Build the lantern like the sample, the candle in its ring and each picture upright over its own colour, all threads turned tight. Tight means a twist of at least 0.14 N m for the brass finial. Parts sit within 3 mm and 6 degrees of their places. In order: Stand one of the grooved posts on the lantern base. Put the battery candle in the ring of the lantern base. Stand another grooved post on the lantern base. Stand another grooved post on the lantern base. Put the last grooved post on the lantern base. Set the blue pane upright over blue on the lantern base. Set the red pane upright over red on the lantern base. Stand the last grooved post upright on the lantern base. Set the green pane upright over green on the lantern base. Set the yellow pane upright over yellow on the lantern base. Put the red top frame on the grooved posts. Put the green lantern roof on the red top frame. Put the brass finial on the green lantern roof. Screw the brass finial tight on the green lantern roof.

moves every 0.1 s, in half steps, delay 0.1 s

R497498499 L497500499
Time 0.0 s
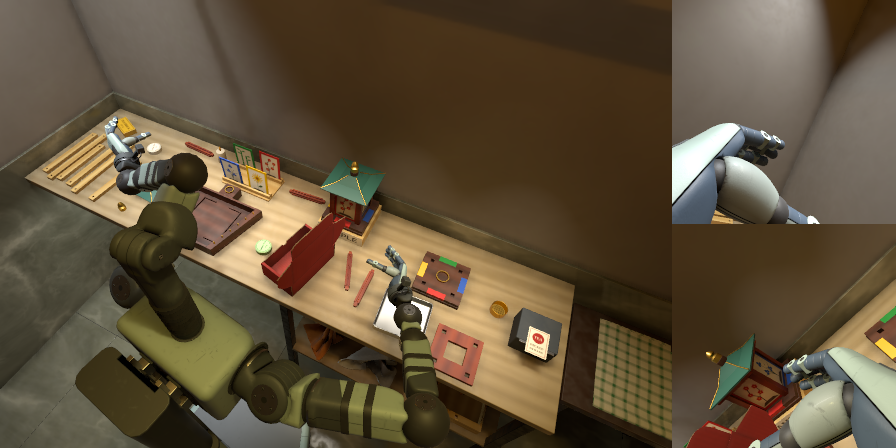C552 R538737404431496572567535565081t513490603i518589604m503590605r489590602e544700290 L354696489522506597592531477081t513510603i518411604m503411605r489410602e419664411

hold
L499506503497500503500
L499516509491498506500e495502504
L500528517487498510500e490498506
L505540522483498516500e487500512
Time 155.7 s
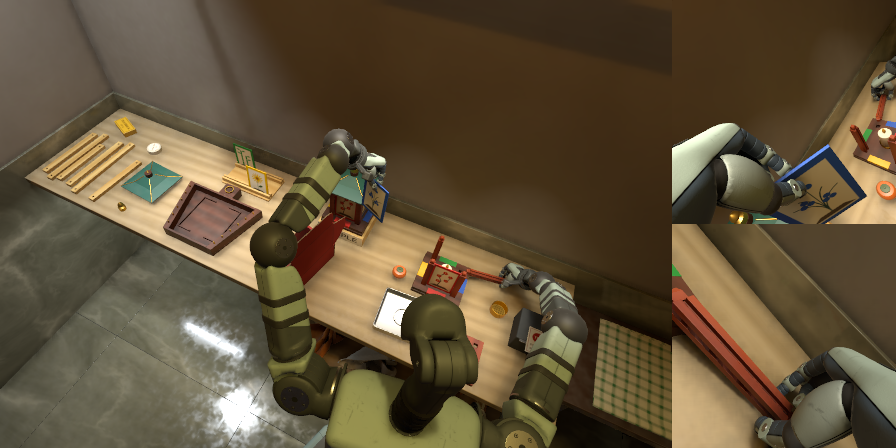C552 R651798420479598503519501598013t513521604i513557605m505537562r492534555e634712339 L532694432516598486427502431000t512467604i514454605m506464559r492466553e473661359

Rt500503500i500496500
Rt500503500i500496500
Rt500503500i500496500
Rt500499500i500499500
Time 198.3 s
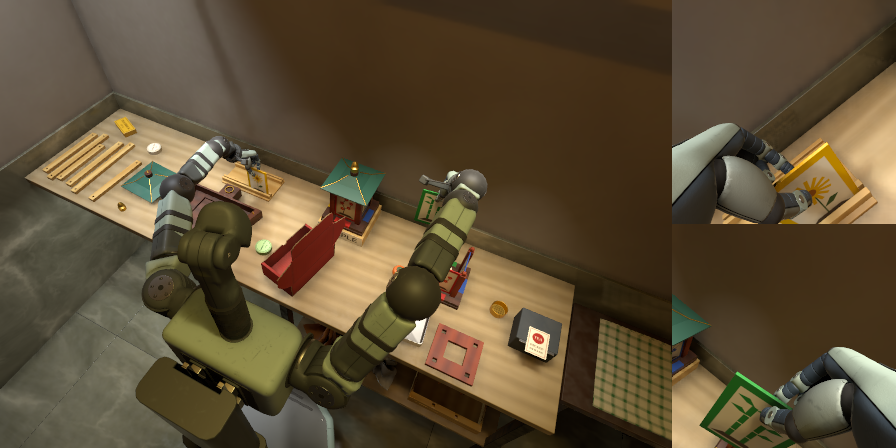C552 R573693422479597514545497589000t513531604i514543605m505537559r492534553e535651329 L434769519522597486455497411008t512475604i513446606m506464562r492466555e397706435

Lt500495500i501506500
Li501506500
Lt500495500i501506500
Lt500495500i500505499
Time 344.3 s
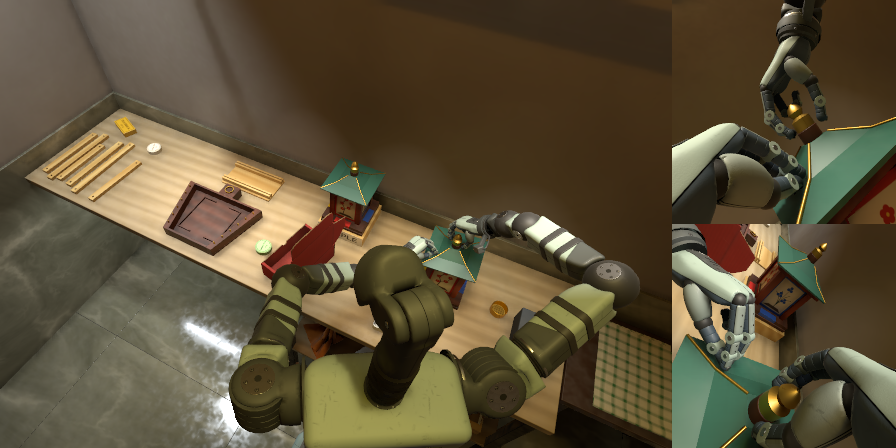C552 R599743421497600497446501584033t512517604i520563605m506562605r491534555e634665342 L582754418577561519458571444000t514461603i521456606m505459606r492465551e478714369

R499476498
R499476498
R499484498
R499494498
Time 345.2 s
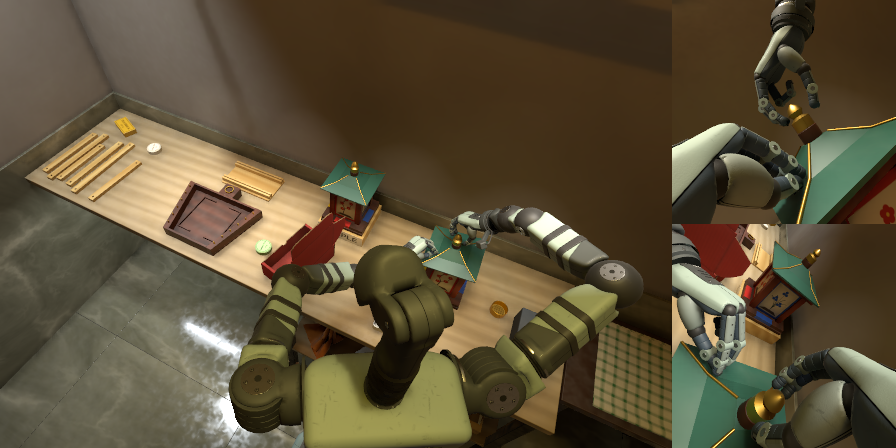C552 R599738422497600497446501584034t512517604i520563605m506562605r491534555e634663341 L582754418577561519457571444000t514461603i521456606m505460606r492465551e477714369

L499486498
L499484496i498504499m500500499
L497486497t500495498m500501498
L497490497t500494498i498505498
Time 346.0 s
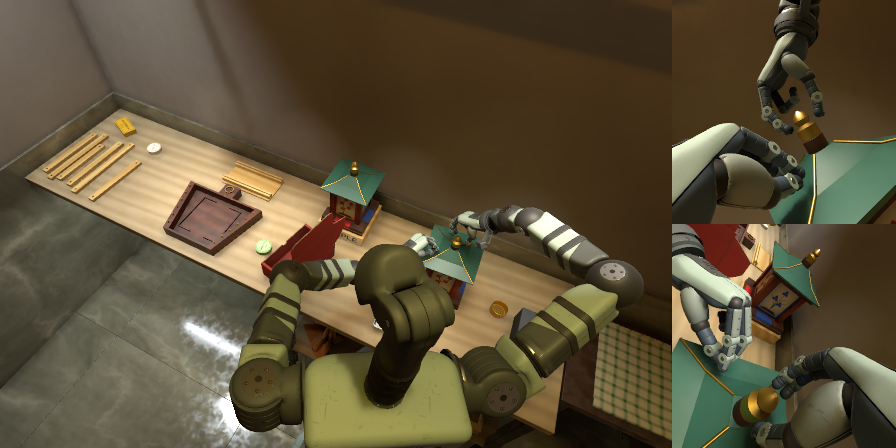C552 R599738422497600497446501584034t512517604i520563605m506562605r491534555e634663341 L582751418577562518457570443000t514460603i520456606m505460604r492465550e476711370

R499478496 Lt499501500i500503499m499500500r500499498
R507466495500502500500t501502500i500498500m500498500 Lr499500500
R537478491504510505500t501505500i500495500m500495500 Lm499500500r500500501
R570500487506516510500e538538461 Li499502499
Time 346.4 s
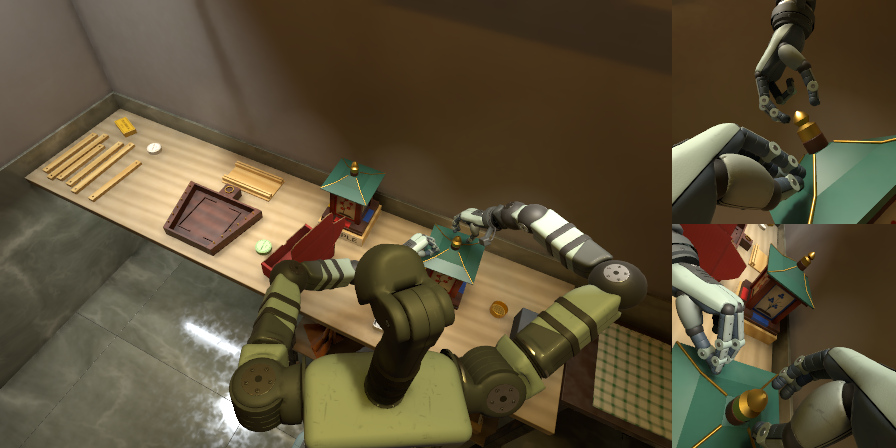C552 R601733422497600498447500585032t512517605i520562605m506562605r491534555e634661339 L582750418577561518457570443000t514462603i521456606m505460605r491465549e476711370

R590516483507520512500t500505500i500495500m500495500e543552452 Lr500500501
R596522481509520511500t500504499i500498499m500498499e539556452 L501500497t500500499r500500501
R592524482509520511500t499500500i500499500m500499500
R585526485507522512500t500502500i500497500m500497500
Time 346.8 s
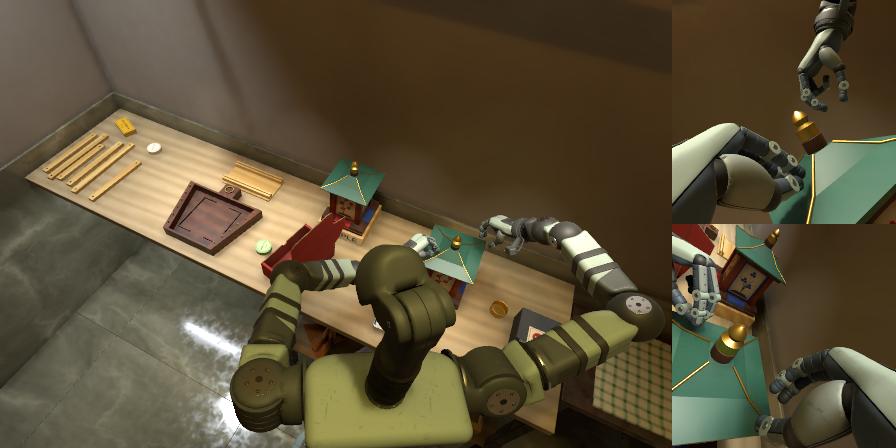C552 R623738418486599506463489592021t513523604i520557605m506556605r491534555e645675325 L582751418577562518457570443000t514462603i521456605m504460605r492465550e476711370

R572536491507520512500t500503500i500497500m500496500
R558548494509518511500t500504500i500495500m500495500
R542558498508518510500t500504500i500495500m500495500
R529566503506516509500t500504500m500495500
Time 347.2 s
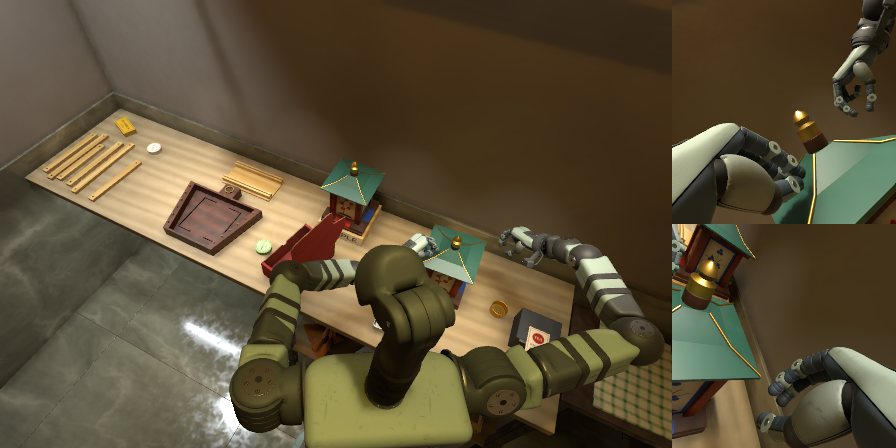C552 R636749418479597514478481596014t513526604i520552605m506552605r491534555e648685321 L582751418577562519457570443000t514463603i521456605m504460605r492465550e476711370

R518572508506514509500i500495500m500495500
R513574510506514509500t500504500i500495500m500495500 Lt500499500
R511572511506514509500t500504500i500495500m500495500
R510566509507512506500t500504500i500495500m500495500
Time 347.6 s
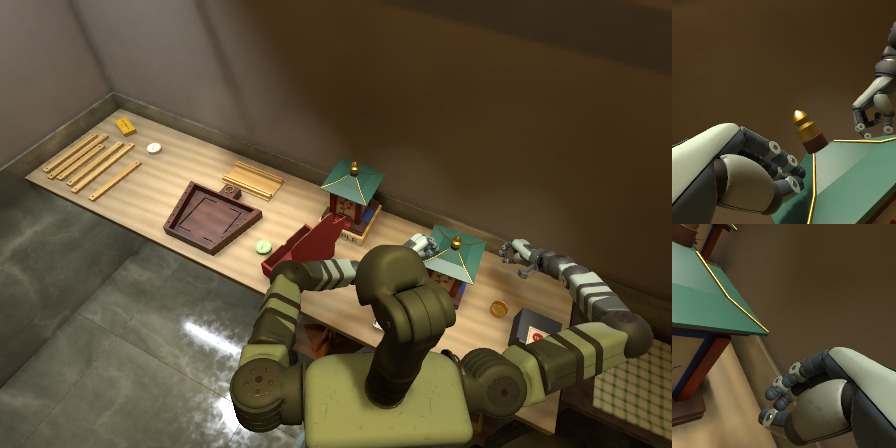C552 R640764420475595519489477597005t513530604i520547605m506547605r491534555e647686326 L582751418577562519457570443000t514462603i521456605m504460605r492465550e476711370

R506548504506508504500t500504500i500495500m500496500
R500528500503506503500t500504500
R499510498t500504500
R499500496t500502499i499497499m499498499
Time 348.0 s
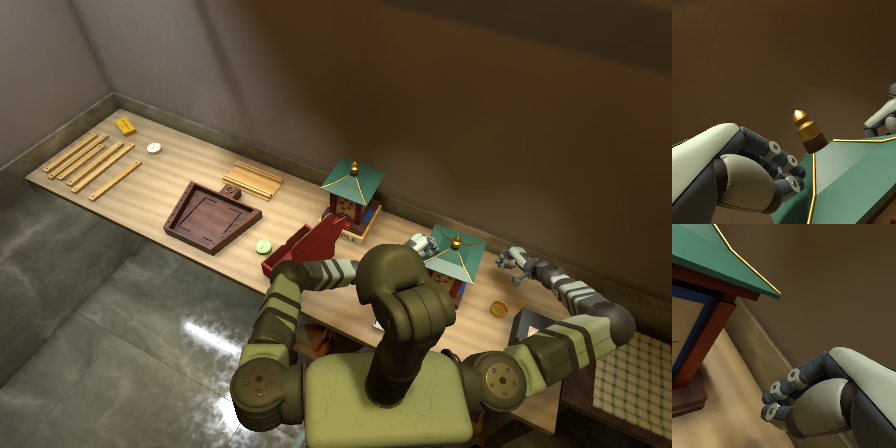C552 R642774422473593523495474597000t513534605i520543606m506542606r491534555e644691333 L582751418577562518457570443000t514462603i521456605m504460605r492465550e476711370

Rt500508497i499495498m499495498r500500499
Rr500500497
Rt500504499i500498499m500498499
hold
Rr500500498
R497494497r500501498
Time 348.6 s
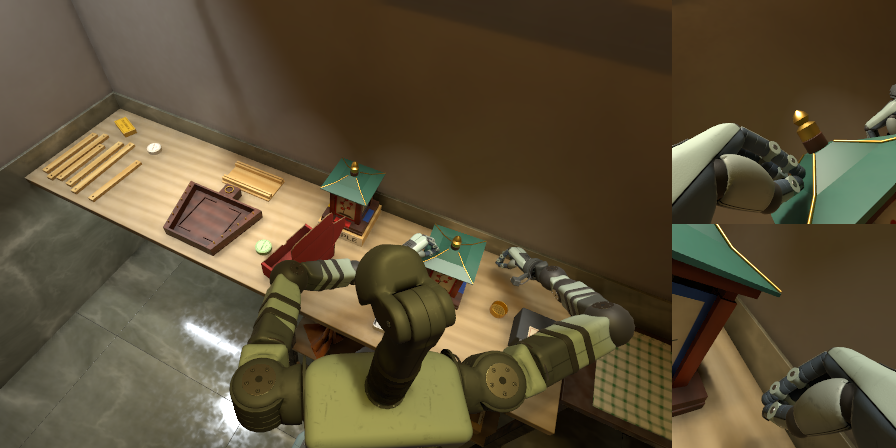C552 R642774422473593524495474597000t513535604i520541605m505541605r491534552e644691333 L582751418577562519457570443000t514462603i521456605m504460605r492465550e476711370

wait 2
R499498496
hold
R492496501499502507500
R481492506492506518500
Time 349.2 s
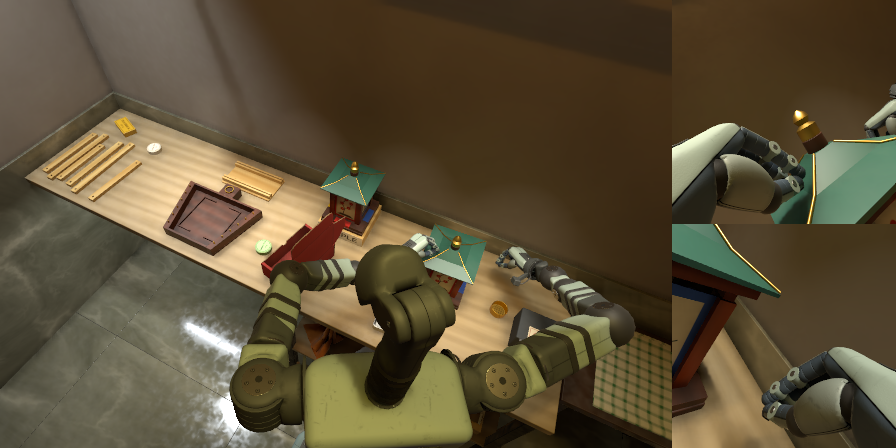C552 R642773422472593523496474597000t513535604i520541605m505541605r491535551e644691333 L582751418577561518457570443000t514462603i521456605m504460605r492465550e476711370

R473490509489508526500 Li499503499
R471490509490510528500 Lt500499500
R473490509490510528500
R473490507490508528500 Lm501501500
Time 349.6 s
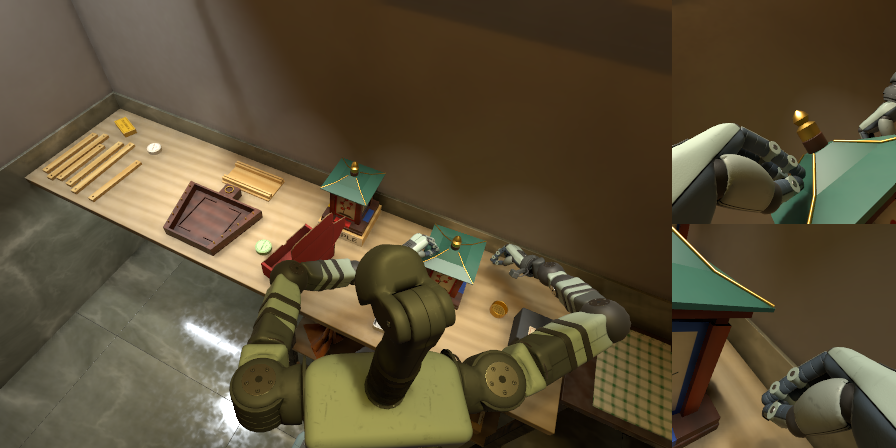C552 R637772424458589519505481598000t513535604i520541605m505541605r491535551e643692335 L582751418577561518457570443000t514462603i520456605m504460605r492465550e476711370

R471490509490508528500
R471490509490510528500
R471490509490510528500
R471490509490510528500
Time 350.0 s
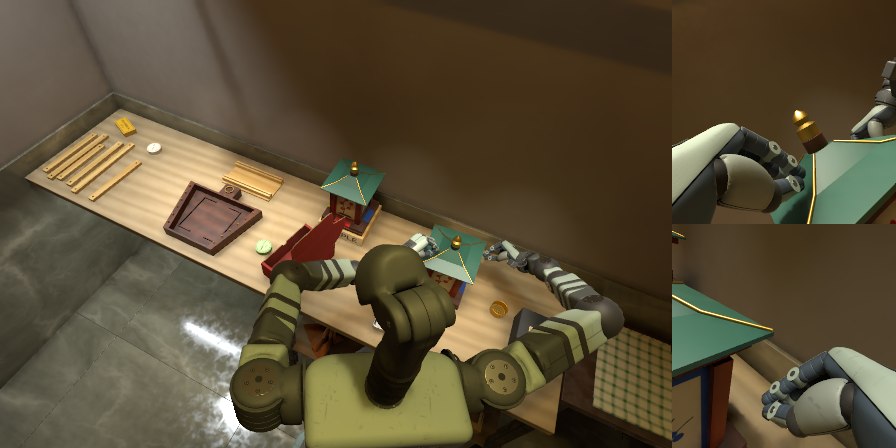C552 R630770426441579516515491598000t513535604i520541605m505541605r491535551e642693338 L582751418577562518457570443000t514463603i520456605m505460605r492465550e476711370

R478492505491508521500
R489496500 Lm499500499
R495496498501500502500
hold
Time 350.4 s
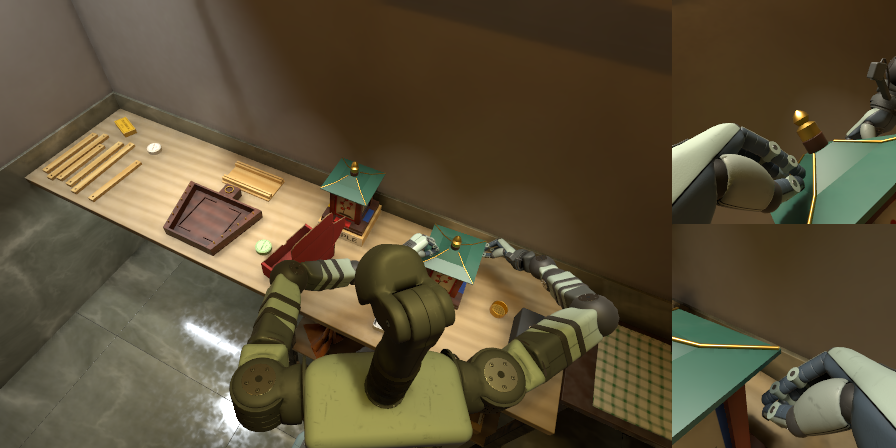C552 R626769428431571515521500598000t513535604i520541605m505541605r491535551e641695340 L582751418577561518457570443000t514463603i520456605m505460605r492465550e476711370

hold
R493500494
R486504493 Li499502499
R484504493
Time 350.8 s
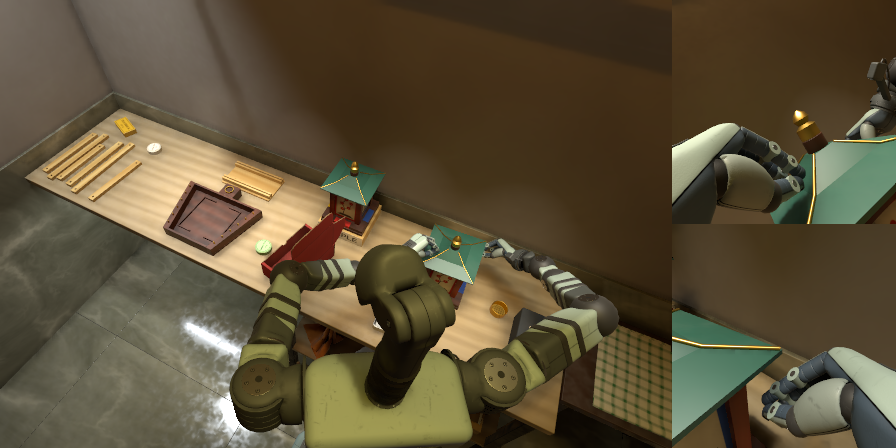C552 R625769428431570515521500598000t513535604i520541605m505541605r491535551e641695339 L582751418577561518457570443000t514462603i520456605m504460604r492465550e476711370

R486504493
R489502494
R491498495
R491496495
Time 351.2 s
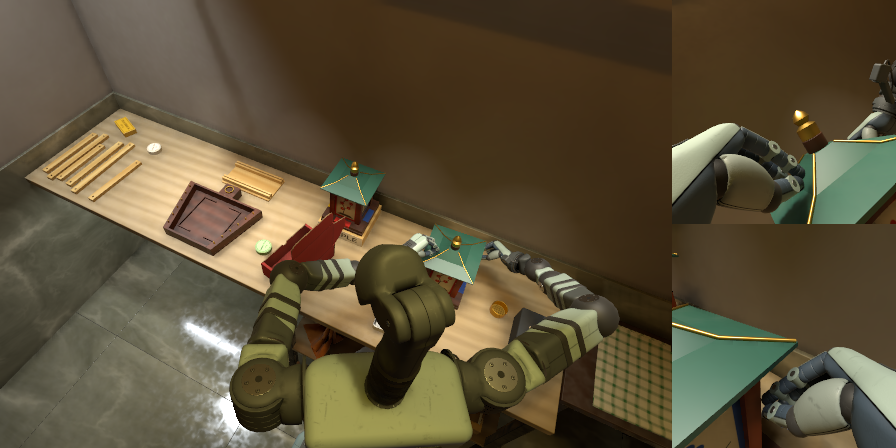C552 R623771427431570515521500598000t513535604i520541605m505541605r491535551e641695339 L582751418577561518457570443000t514462603i520456605m504460604r492465550e476711370

R491496495
R491496495
R492498497 Lt500500499
R492498497
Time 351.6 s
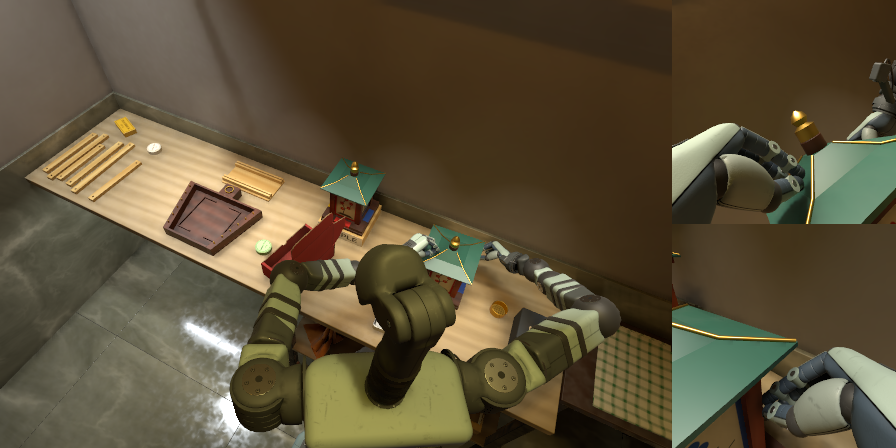C552 R622770427431571515521500598000t513535604i520542605m505541605r491535551e642694339 L582751418577562518457570443000t514462603i520456605m504460604r492465550e476711370

Ri499497499m500497499
Li500502500
Ri499498499m500498499 Lt500499500
Lm501500500
L497502497
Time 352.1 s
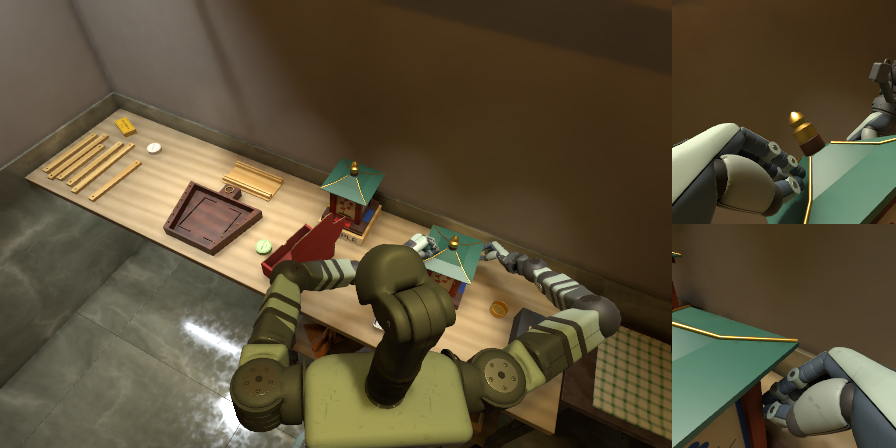C552 R621770427431571515521500598000t513534604i520541605m506541605r491535551e642694339 L582751418577561518457570443000t514463602i521456606m504460604r492465550e476711370

L497506497i499502499
L499508496
Ri499497499m499497499 L499508496
L499506498
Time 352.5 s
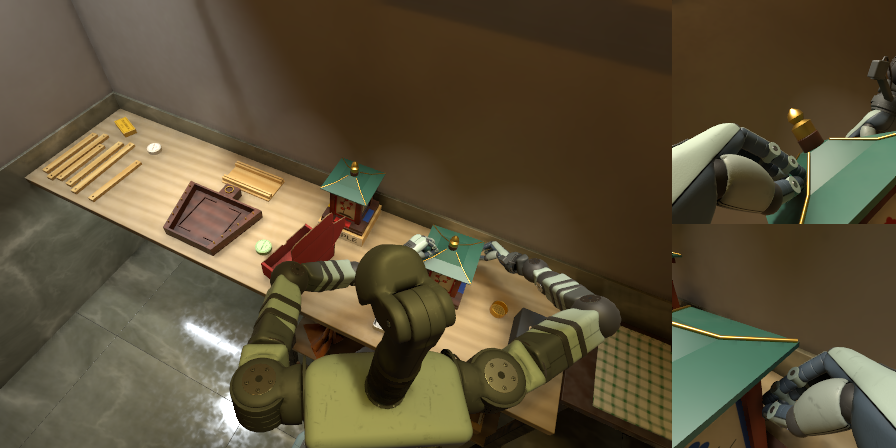C552 R621770427431570515521500598000t513535604i520542605m506541605r491535551e642694339 L582752418577561519457571443000t514463603i520456606m505460604r492465550e477713370

hold
L501500497t500498499i499504498m499502499r500500501
Rm500498499 L501500497
L502500499t500492497i498507498m499505498r500500499
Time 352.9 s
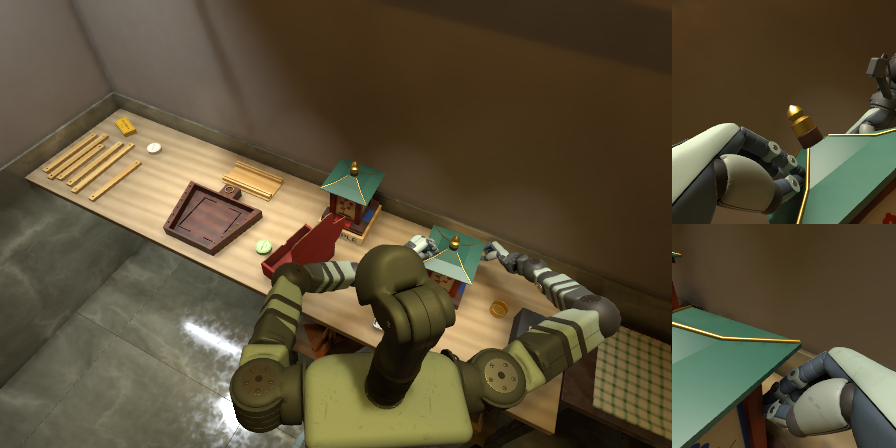C552 R621770427431571515521500598000t513534604i520541605m505540605r491535551e642694339 L582753418577561518457571443000t514462602i521456606m505459604r492465550e477713369

Ri500498500m500499499 Lt500499500i499503500m500501500r500500498
L499498498t500501500i499502499m500502500
Lt500501500
Ri499498499 L499500498m500502500r500500501
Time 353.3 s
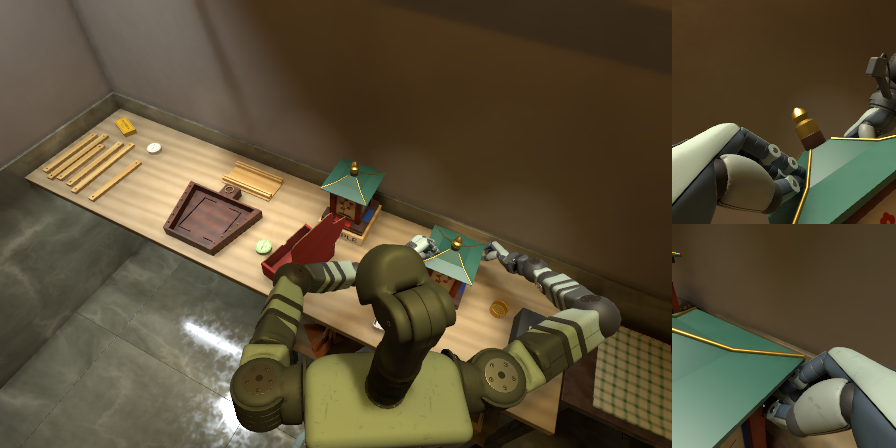C552 R621771427431571515521500598000t513535604i520542605m505541605r491535551e642694339 L583753419577561519457570443000t514463603i521456606m504461604r492465549e478713369

L501500497t500496499i499502499m500503500
L501502497t500495499m500503499r500500502
L501502497
Li500502499
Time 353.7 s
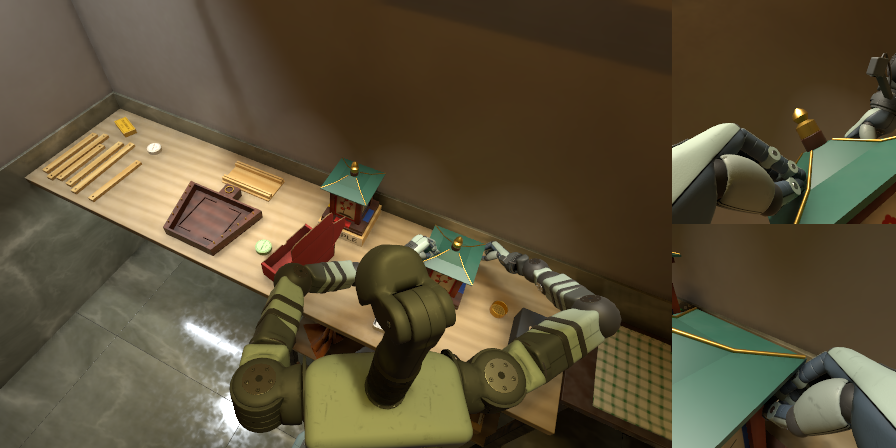C552 R621771427431571515521500598000t513535604i520542605m505541605r491535551e642694339 L583753419577561519457571444000t513464603i519459605m504462605r492465551e479713369

hold
Lt500494499
Li499502499
R497496497
R504496500
R515496505
R521496504500500500500
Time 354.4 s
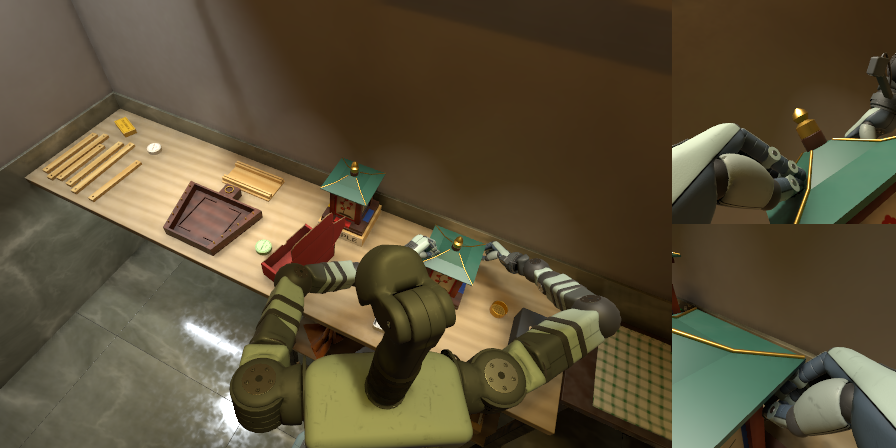C552 R622770427431570515521500598000t513535604i520542605m505541605r491535551e642694339 L583753419577561519457571444000t513463604i520458605m504462605r492465551e479713369

R524494501
R530484494
R535472486
R533464480500498500500t500500499i500502500m500502499r500499501
